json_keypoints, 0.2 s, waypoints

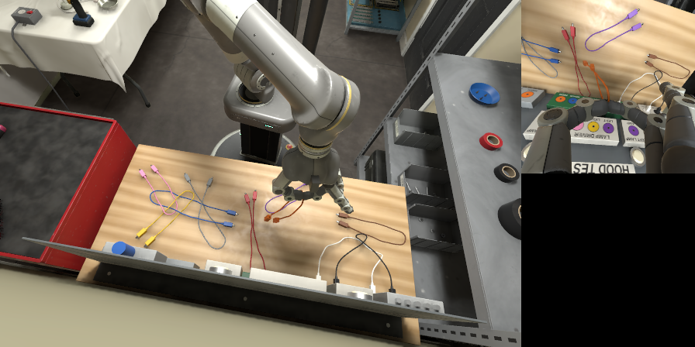R 502 262 1093, 15 9 -98, -30 95 4, 0, tips 0 -11 158, 30 95 176, 0 7 161, -30 105 172. Base. Camera 760 216 1666, -45 -11 -89, -30 95 3
{"arm": {"points": [483.2, 250.6, 1210.6, 504.7, 252.3, 1092.1, 498.7, 271.3, 1093.0], "thumb": [0.0, -10.6, 158.0], "index": [30.3, 95.2, 176.3], "middle": [0.0, 6.7, 160.6], "ring": [-30.3, 105.1, 172.2]}, "base": [0.0, 0.0, 0.000]}

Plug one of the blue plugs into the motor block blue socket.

{"arm": {"points": [467.5, 262.8, 1216.3, 488.9, 264.0, 1097.8, 483.2, 283.2, 1098.7], "thumb": [0.0, 0.9, 150.4], "index": [30.3, 94.8, 176.5], "middle": [0.0, -11.3, 148.5], "ring": [-30.3, 107.3, 170.6]}, "base": [-0.1, 0.0, 0.000]}
